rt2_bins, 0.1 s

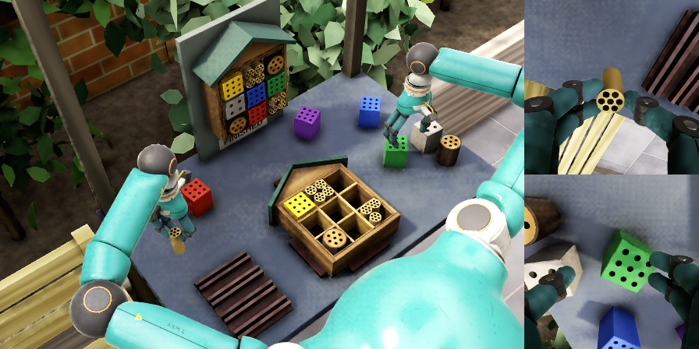R 440 -440 104, -1 1 -100, 21 98 1, 71, tips 0 -44 146, 12 44 146, -12 44 147. L 544 181 126, 2 1 -100, -93 -36 -2, 18, tips 0 19 145, 12 -16 147, -12 -17 146. Base. Camera -215 451 1222, 54 -36 -76, -61 -79 -5

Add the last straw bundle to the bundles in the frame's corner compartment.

0 127 111 127 128 129 132 110 128 128 128 128 128 128 128 128 128 118 110 134 129 129 131 249 128 126 128 128 129 128 128 128 128 128 128 128
